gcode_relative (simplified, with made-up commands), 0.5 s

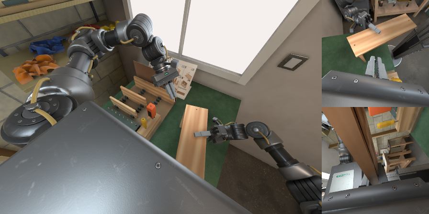R 355 -1 256, -63 78 0, 1 0 -100, 15. L 415 176 379, -17 -61 -77, -92 38 -9, 7. Base. Head 34 55. Camera 110 41 762, 47 32 -82, 56 -83 0

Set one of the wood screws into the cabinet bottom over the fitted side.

T1 G91 G1 X0.0 Y0.0 Z0.0 A0.0 B0.0 C0.0 S0.0
T2 G91 G1 X48.3 Y-94.1 Z-27.3 A13.5 B-2.5 C-3.8 S0.0
